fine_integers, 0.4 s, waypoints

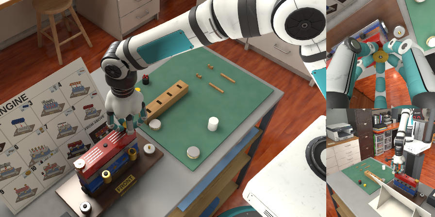R 527 302 187, 0 0 -100, -97 -23 0, 23, tips 0 -20 146, 19 -5 147, 11 17 147, -11 15 147, -19 -7 147. Base. Camera 43 588 951, 47 -41 -78, -65 -76 1
52698,30192,18715,-24591,19500,36,2349,0,-1990,14636,1880,-536,14678,1121,1677,14687,-1150,1534,14657,-1890,-667,14663,0,0,0

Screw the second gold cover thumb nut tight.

52683,30156,18772,-19519,24600,33,849,0,-1790,14537,1379,-536,14478,921,1177,14487,-937,1318,14439,-1490,-467,14463,2,2,0
